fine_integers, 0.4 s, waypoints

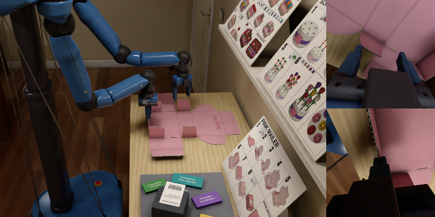R 408 -19 79, 1 0 -100, 100 0 1, 2. L 595 116 117, -1 0 -100, -91 -41 0, 75. Base. Camera 364 -1469 1049, 7 84 -54, 100 -7 1
40836,-1873,7909,22207,22163,88,237,59516,11603,11661,26379,-17009,-68,7489,0,0,0

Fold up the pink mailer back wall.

40856,-1868,6782,22186,22228,38,36,63452,11142,11673,27615,-14891,16,7489,-6,13,1
